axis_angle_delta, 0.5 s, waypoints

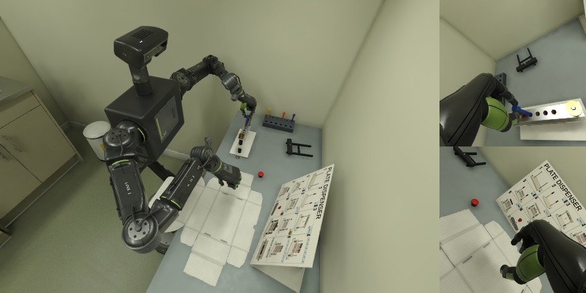R 414 -104 172, 0 0 -100, 94 33 0, 28, tips 15 17 124, 15 76 125, 6 43 74, -10 40 66, -21 39 59. L 387 329 208, 2 1 -100, -95 -32 -2, 4, tips 15 -32 124, 16 -57 126, 6 -45 63, -10 -42 56, -22 -42 51. Base. Camera 524 -580 897, -22 66 -72, 95 32 1

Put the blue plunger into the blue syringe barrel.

right position: 0.0 0.0 0.0; rotation: 0.39 0.92 -0.07 0.1; gripper: 2.7; thumb: 0.0 -0.1 0.0; index: 0.0 0.1 0.0; middle: 0.0 0.0 0.0; ring: 0.0 0.0 0.0; little: 0.0 0.0 -0.1
left position: 0.0 0.0 -2.6; gripper: 0.0; thumb: 0.1 -1.0 -0.3; index: 0.1 1.0 -0.3; middle: 0.0 0.0 0.0; ring: 0.0 0.0 0.0; little: 0.1 0.0 0.0
base: 0.0 0.0 0.0
